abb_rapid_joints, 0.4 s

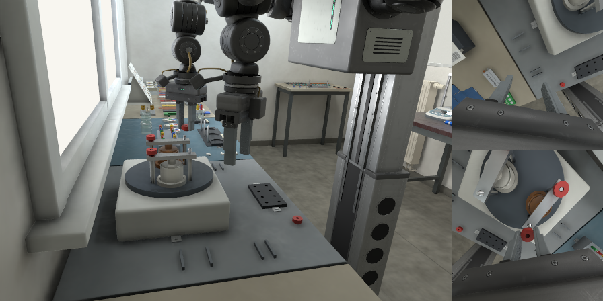R joints 98 4 -119 99 -60 4 -47, 475 -52 220, 0 0 -100, 78 -63 0, 24. L joints 103 39 -122 129 -65 -7 -43, 404 269 248, 0 0 -100, -62 -78 0, 60. Torso joints 894. Base. Camera 554 829 454, -21 -92 -33, -98 21 4
T_ROB_R: MoveAbsJ [98.2,3.6,-119.3,99.1,-60.4,3.9,-46.9], vmax, fine, tool0;
T_ROB_R: g_MoveTo 24.3;
T_ROB_L: MoveAbsJ [103.1,39.1,-121.9,129.1,-65.2,-6.6,-43.0], vmax, fine, tool0;
T_ROB_L: g_MoveTo 59.8;
Set_torso [893.8];
Set_base [0.0,0.0,0.0];

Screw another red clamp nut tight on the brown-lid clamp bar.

T_ROB_R: MoveAbsJ [98.4,3.4,-119.6,98.2,-60.2,4.4,-49.5], vmax, fine, tool0;
T_ROB_R: g_MoveTo 15.7;
T_ROB_L: MoveAbsJ [103.0,38.9,-121.9,128.8,-65.4,-6.1,-42.7], vmax, fine, tool0;
Set_base [0.1,0.0,0.0];
